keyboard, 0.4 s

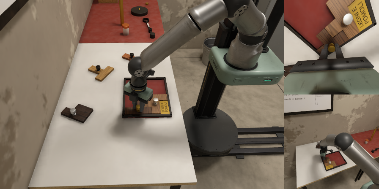R -9 681 591, 0 100 0, 85 0 -52, 23. Camera 719, 1 71 70, 100 -1 0

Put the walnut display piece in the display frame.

> z13
